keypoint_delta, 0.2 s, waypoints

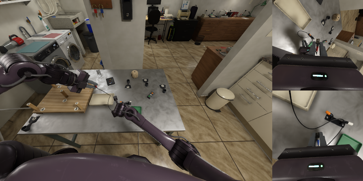R -127 655 355, -17 88 45, 86 -9 50, 12. L -250 390 382, 42 78 46, 54 -63 56, 12. Base. Head 12 49. Camera 683, 0 75 66, 100 0 0

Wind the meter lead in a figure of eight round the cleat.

R500500500511499506489501493 L534490536483507503488490525 B500500500
